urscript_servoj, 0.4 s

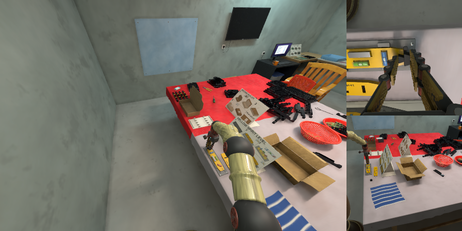R joints -21 55 21 52 0 53 61, 745 270 48, -1 0 -100, 66 75 -1, 25. Torso joints 225. Base. Camera 53 239 974, 64 39 -66, 52 -85 0
servoj([-0.3593, 0.9513, 0.3644, 0.9156, 0.0029, 0.9163, 1.0727])
rq_move(207)
set_torso([0.225])
set_base([0.000, 0.000, 0.0000])

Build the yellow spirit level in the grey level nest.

servoj([-0.3596, 0.9652, 0.3661, 0.9089, 0.0029, 0.9070, 1.0729])
rq_move(225)
